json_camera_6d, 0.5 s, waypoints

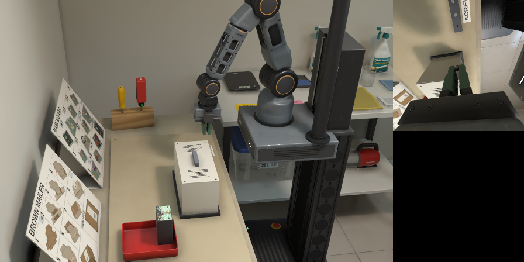R 37 -5 1803, -3 85 52, 99 -5 13, 8. Base. Camera 1920, 2 -85 -52
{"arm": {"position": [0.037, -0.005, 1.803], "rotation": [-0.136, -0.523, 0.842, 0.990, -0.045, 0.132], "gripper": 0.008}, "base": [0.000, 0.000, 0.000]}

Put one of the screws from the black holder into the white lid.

{"arm": {"position": [0.035, 0.023, 1.754], "rotation": [-0.138, -0.520, 0.843, 0.990, -0.049, 0.131], "gripper": 0.000}, "base": [0.000, 0.000, 0.000]}
